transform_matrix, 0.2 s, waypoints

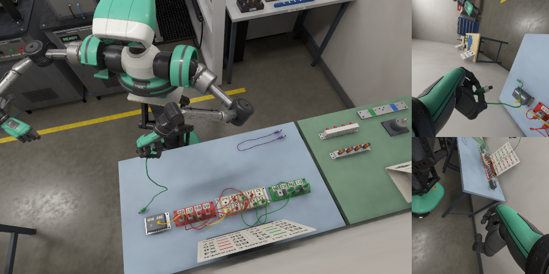R 387 -498 1082, 10 -1 -100, 18 98 1, 15, tips 17 26 107, 17 68 108, 6 43 74, -10 40 66, -21 39 59. L 438 168 1245, 59 9 -80, -15 99 0, 2, tips 18 -34 106, 18 -58 107, 7 -45 63, -10 -43 56, -22 -42 51. Base. Camera 701 467 2021, -45 -13 -88, -21 98 -3
right matrix: -0.979 0.181 0.098 0.387 0.181 0.983 -0.011 -0.498 -0.099 0.007 -0.995 1.082; gripper: 0.015; thumb: 0.017 0.026 0.107; index: 0.017 0.068 0.108; middle: 0.006 0.043 0.074; ring: -0.010 0.040 0.066; little: -0.021 0.039 0.059
left matrix: -0.793 -0.150 0.591 0.438 -0.120 0.989 0.090 0.168 -0.597 0.000 -0.802 1.245; gripper: 0.002; thumb: 0.018 -0.034 0.106; index: 0.018 -0.058 0.107; middle: 0.007 -0.045 0.063; ring: -0.010 -0.043 0.056; little: -0.022 -0.042 0.051
base: 0.000 0.000 0.000

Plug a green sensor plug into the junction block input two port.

right matrix: -0.978 0.176 0.108 0.387 0.176 0.984 -0.014 -0.498 -0.109 0.006 -0.994 1.082; thumb: 0.016 0.025 0.107
left matrix: -0.762 -0.115 0.637 0.434 -0.089 0.993 0.073 0.174 -0.641 -0.001 -0.767 1.305; gripper: 0.000; thumb: 0.019 -0.046 0.100; index: 0.021 -0.045 0.100; middle: 0.007 -0.044 0.063; ring: -0.011 -0.043 0.056; little: -0.021 -0.040 0.053
